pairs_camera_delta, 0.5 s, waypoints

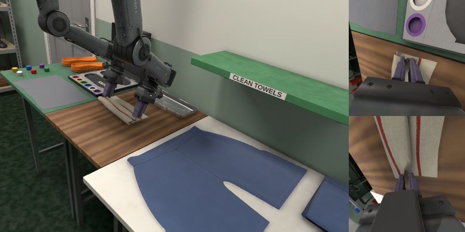R -170 -6 1136, -42 89 14, 57 14 81, 14. L -346 -111 1279, -42 90 14, 57 14 81, 14. Base. Camera 1426, 12 -86 -49

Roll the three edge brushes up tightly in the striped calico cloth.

R: position x=-21 y=-16 z=-38 rotation rx=+12.6 ry=+8.1 rz=-11.0 grip=+14 | L: position x=-21 y=-16 z=-38 rotation rx=+13.3 ry=+7.9 rz=-10.7 grip=+12 | base forward=+0 left=+0 turn_left=+0.0
